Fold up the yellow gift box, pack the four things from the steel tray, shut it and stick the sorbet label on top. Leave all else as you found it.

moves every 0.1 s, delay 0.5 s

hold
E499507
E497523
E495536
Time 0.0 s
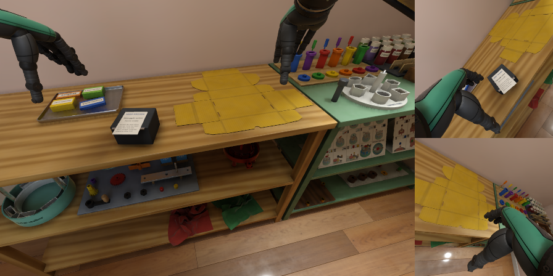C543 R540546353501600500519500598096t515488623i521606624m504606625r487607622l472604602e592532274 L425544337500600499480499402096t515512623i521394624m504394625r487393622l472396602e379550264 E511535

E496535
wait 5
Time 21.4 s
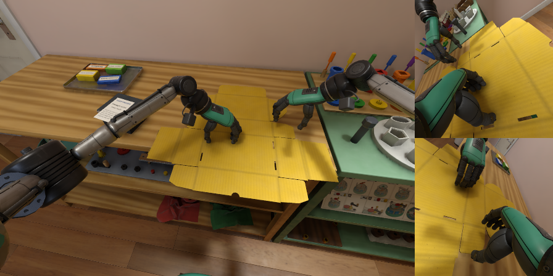C549 R565610362494600503412493547064t516507625i521586625m504586625r488587622l473588609e599556271 L510617348500600500400500500063t514493624i521414625m503415625r488413622l472411609e426576295 E510543

Lm500499501
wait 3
Rt499497500i499504501m500492498r500497500
Rt499491500i497511500m500477487r500478493l501489501
Rt499484499i495516499m501461466r501461476l505462492
Rt500484498i495514498m502468459r502458453l507450469
Rt500489498i497509498m502481464r502476455l504465454
Rr501492472l501488461
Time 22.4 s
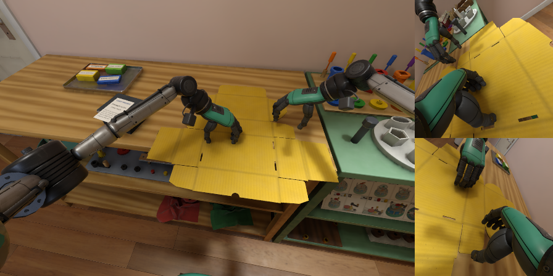C549 R565610362494600503412493547064t516507625i521586626m504586625r488587622l473588609e599556270 L511617348500600500400500500064t515494624i521414625m504416625r488413622l472411609e426576295 E510543

Rm500499492l499501479
Rm500500497r500500498l501500495
R501502502t501508501i500496501r500500496l501500496
R503503501t501514501i500491501 Lt500497501
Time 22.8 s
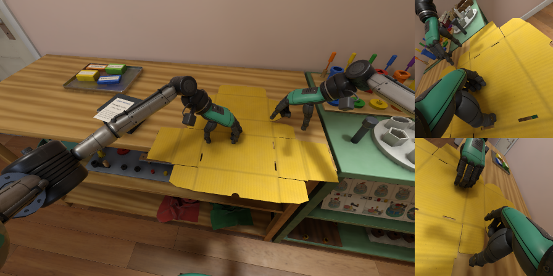C549 R565610362494600503412493547069t515491624i516603625m505547588r489542587l479542592e599556270 L511617348500600500400500500064t515494624i521414625m504416625r488413622l472411609e426576295 E510543

R505504500t501515499i500489501
R507504499t500512494i500487497
R507505499t500512488i500487490
R506506500t500511484i500486483 L497516500t501498500
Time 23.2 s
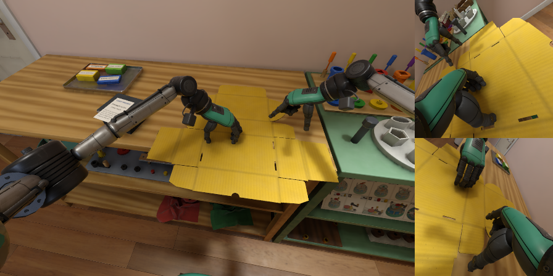C549 R565610362494600503412493547072t515488623i515605624m506544575r490540570l478538562e599556270 L511617348500600500400500500064t515494624i521414625m504416625r488413622l472411609e426576295 E510543

R505507500t501510494i500493496m500500499
R504508500t499499499i500501499
R503508501t500501497i501498496
R502508501t499505498i501493496m500500499r500500499l500500499
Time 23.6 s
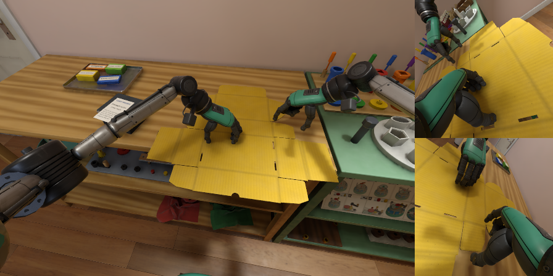C549 R567611362494600503412493547046t516506621i515590624m506544575r490540566l479539560e600556270 L511617348500600500400500500064t514494624i521414625m504416625r488413622l472411609e426576295 E510543

R501509501t501515496i502484495m500500497r500500497l500500497
R502509501t500500498i500500497m500500501r501500500l500500501
R501509502t500501498i500500498m500499500r500500499l501500500
R500509502t500493498i499508498m500500502r500500501l500500502
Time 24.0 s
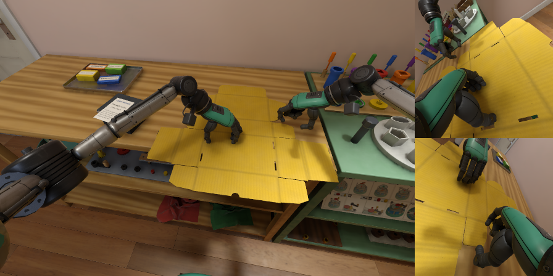C549 R569614361494600503412493547033t516514612i515581615m506544574r490540566l479539559e600557269 L511617348500600500400500500064t515494624i521414625m504416625r488413622l472411609e426576295 E510543

R499509502t500496499
R499510502m500500501l500500501
R499511502
R500512502
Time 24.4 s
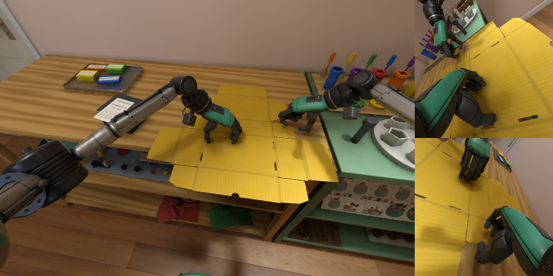C549 R570617361494600503412493547021t516522608i517572609m506544573r490540565l478539559e599558269 L511617348500600500400500500064t515494624i521414625m504416625r488413622l472411609e426576295 E510543

R500511502
hold
hold
R499505502
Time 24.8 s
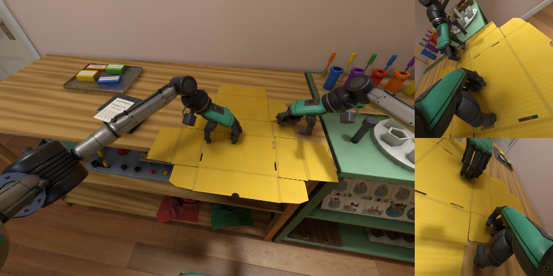C549 R569621361494600503412493547029t516517607i516577608m506544574r490540566l478539560e598560269 L511617348500600500400500500064t515494624i521414625m504416625r488413622l472411609e426576295 E510543

R497505502 L498517500
R495505502t500499500
R493505503
R493505503 L497517500
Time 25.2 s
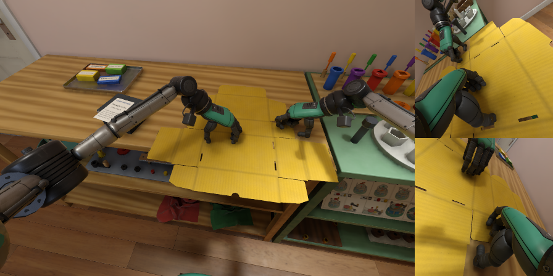C549 R569623361494600503412493547029t516517607i516578607m506544574r490540566l478539560e597561270 L511617349500600500400500500064t515494624i521414625m504416625r488413622l472411609e426576295 E510543

R493505503
R493505502t501499501
R500502502500500500500
hold
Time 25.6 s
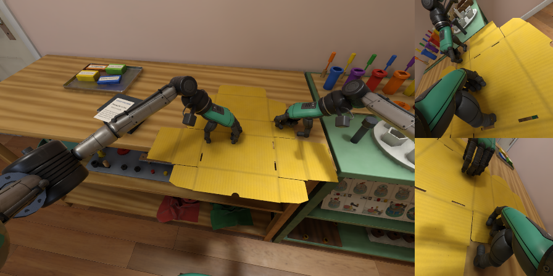C549 R568623361494600503412493547029t515516607i516578607m506544574r490540566l478539560e597561270 L511617349500600500400500500064t514495624i521415625m504416625r488413622l472411609e426576295 E510543

hold
R500502502
hold
hold
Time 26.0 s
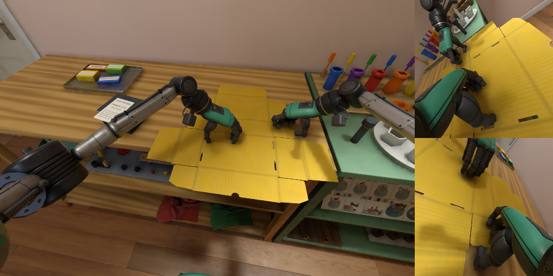C549 R566623362495600503412494547030t515516607i516578607m506544574r490540566l478539560e597561271 L511617349500600500400500500064t515495624i521415625m504416625r488413622l472411609e426576295 E510543

hold
R498502502499500501500t501500500
R497502502
R497499502
R497495502t501500499
R496490502t501501499
R495487503
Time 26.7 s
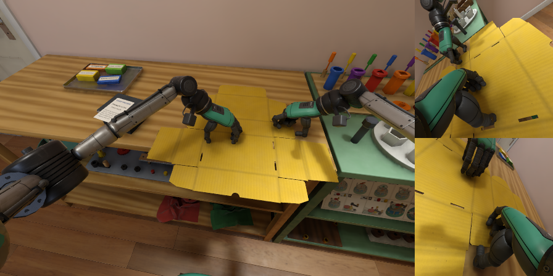C549 R567623362494600503412493547030t516516607i516578607m506544574r490540566l478539560e597561270 L511617348500600500400500500064t515494624i521415625m504416625r488413622l472411609e426576295 E510543

R493485503
R490483504t501502499
R487483504
R485484505
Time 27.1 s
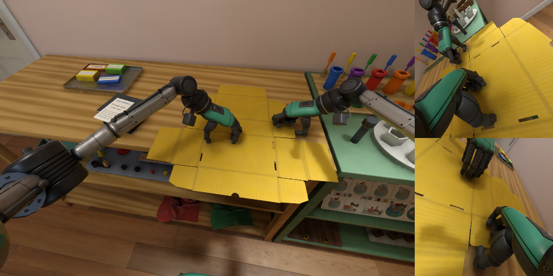C549 R566620361494600503412493547031t516515607i516578607m506544574r490540566l478539560e597560270 L511617348500600500400500500064t515495624i521415625m504416625r488413622l472411609e426576295 E510543

R482487505
R481489505t501503499
R486495504
R492502503t501503499
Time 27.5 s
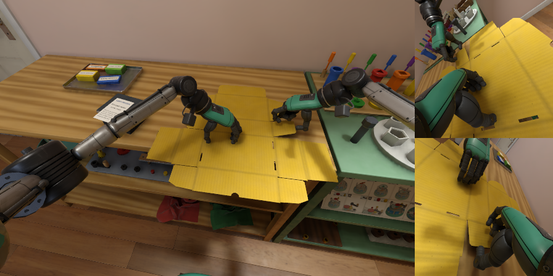C549 R564614362494600503412493547031t516515607i516578607m506544574r490540566l478539560e598558270 L510617348500600500400500500064t515495624i521415625m504417625r488413622l472411609e426576295 E510543

R496505503
hold
hold
hold
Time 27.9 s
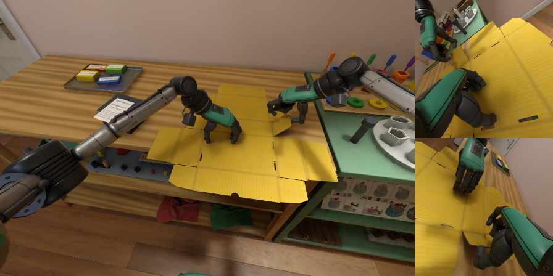C549 R559608363494600503412493547029t516516607i516578607m506544574r490540566l478539560e598556272 L511617349500600500400500500064t514495624i521415625m504416625r488413622l472411609e426576295 E510543

R489502504
R482499505t499500500
R478500506
R482502505e495498505
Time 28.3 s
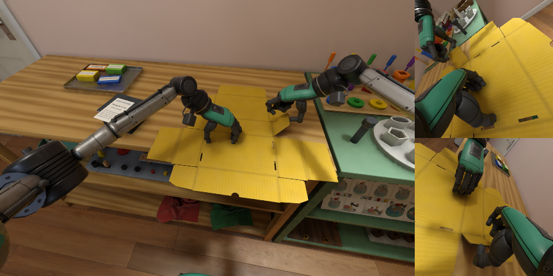C549 R558607363494600503412494547028t517517606i516578607m506544574r490540566l478539560e598556272 L511617349500600500400500500064t514495624i521415625m504416625r488413622l472411609e426576295 E510543

R496498503t500499500e501496501
R513495501500500502500t500498500e507496496
R530499498503500506500
R542509495505500511500t500499500
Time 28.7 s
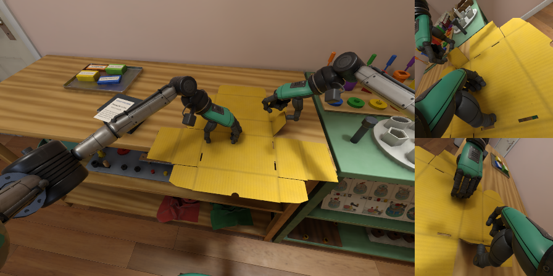C549 R553605364494600503412493547028t516518606i516578607m506544574r490540566l478539560e596555273 L511617349500600500400500500064t514494624i521415625m504416625r488413622l472411609e426576295 E510543

R545526493507500514500
R540537495507500514500
R521538498506500511500
R502531501504500507500
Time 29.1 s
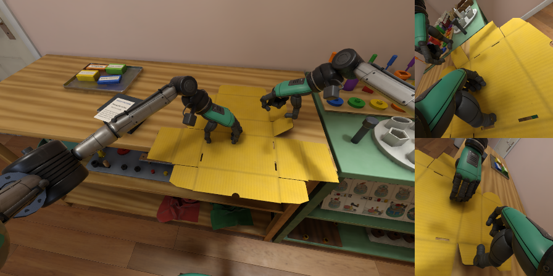C549 R557603363491600505412490547029t516517607i516578607m506544574r490540566l478539560e599555271 L511617348500600500400500500064t515494624i521414625m504416625r488413622l472411609e426576295 E510543

R487519504502500503500
R482508505500500501500
R483497505
R487490504
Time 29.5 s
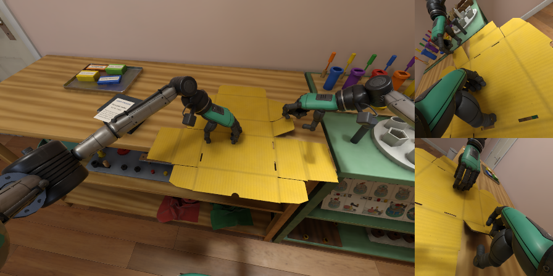C549 R571616361473595514416470545029t516516607i516578607m506543574r490540566l478539560e601564265 L511617348500600500400500500064t515495624i521415625m504416625r488413622l472411609e426576295 E510543

R490488504498500497500e505490502
R488489505496500494500
R485493507495500491500
R483496508495500490500
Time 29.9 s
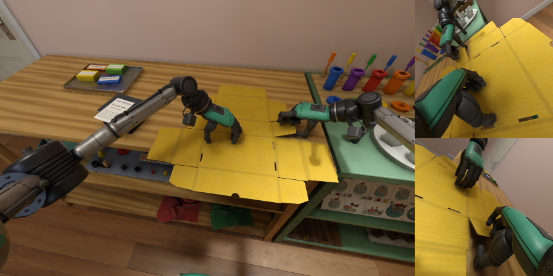C549 R565619361470594515417466544029t516516607i516578607m506543574r490540566l478539560e598567265 L511617348500600500400500500064t515495624i521415625m504416625r488413622l472411609e426576295 E510543

R483497507494500489500
R484495506494500490500
R483494505495500492500
R482494505497500494500
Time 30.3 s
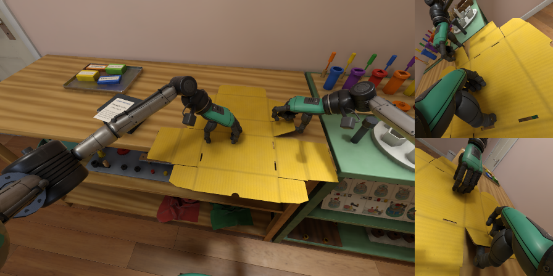C549 R560614363477597511415475545029t516516607i516578607m506543574r490540566l478539560e599562268 L511617348500600500400500500064t515495624i521415625m504416625r488413622l472411609e426576295 E510543

R480496505
R480499505
R480502505
R481505505
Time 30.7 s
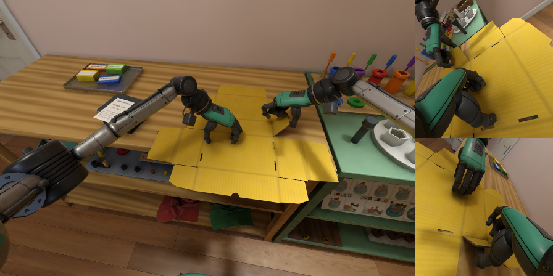C549 R554612364491599504412490547029t516516607i516578607m506543574r490540566l478539560e595558273 L511617348500600500400500500064t515495624i521415625m504416625r488413622l472411609e426576295 E510543

R483508505
R484510505
R487511505
R489512504
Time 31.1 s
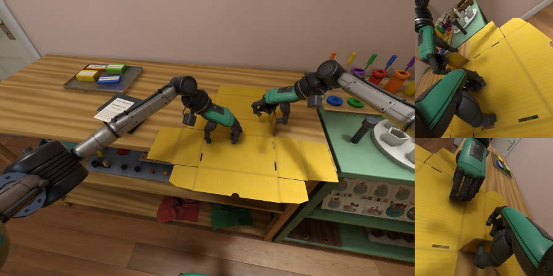C549 R546611365493600503412493546029t516516607i516578607m506543574r490540566l478539560e592557275 L511617348500600500400500500064t515495624i521415625m504416625r488413622l472411609e426576295 E510543

R492512503t499499500
R493512503
R496508503
hold
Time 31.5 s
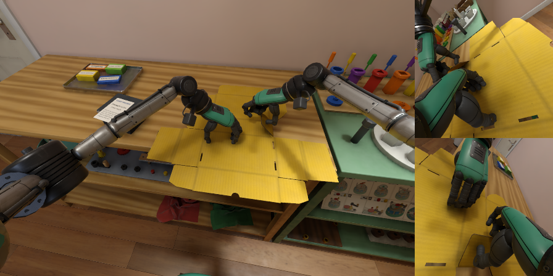C549 R539614367493600503412493546029t516516607i516578607m506543574r490540566l478539560e588559277 L511617348500600500400500500064t515495624i521415625m504416625r488413622l472411609e426576295 E510543

hold
R500502502
R501499500t501500500
R505486490501505501500t501501500e527493488
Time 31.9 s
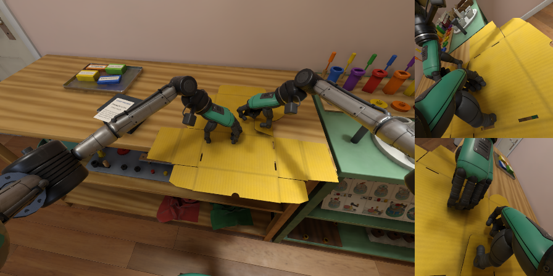C549 R537618367493600503412493547030t515515607i516578607m506543574r490540566l478539560e585560278 L511617348500600500400500500064t515494624i521415625m504416625r488413622l472411609e426576295 E510543

R508473478502510502500
R507472463503514503500
R502480453503514504500
R497489446502514504500
R493495445502513504500
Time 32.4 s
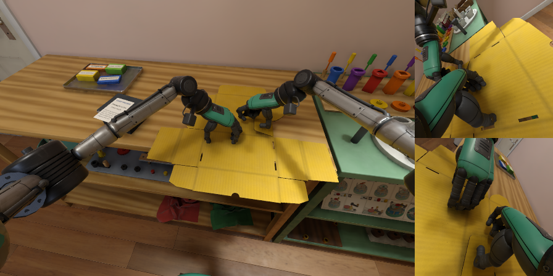C549 R537615365493600504413492548030t516516607i516578607m506543574r490540566l478539560e589559276 L511617348500600500400500500064t515494624i521415625m504416625r488413622l472411609e426576295 E510543

R490501445502513504500
R489506446502513503500
R488510447503514503500
R487513448503514503500
